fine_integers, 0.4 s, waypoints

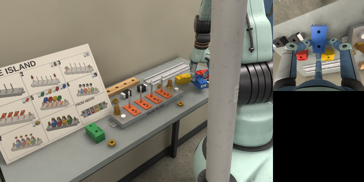R 312 -246 60, 0 0 -100, 74 68 0, 37, tips 0 -26 147, 24 14 147, -22 13 146. Base. Camera -241 555 586, 66 -52 -54, -63 -77 -3
31174,-24627,5986,12621,28744,18,3660,0,-2586,14671,2415,1420,14679,-2162,1261,14585,0,0,0

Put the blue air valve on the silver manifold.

31191,-24639,6965,12635,28752,22,2146,0,-1397,14177,904,346,13982,-890,569,14104,-11,9,0
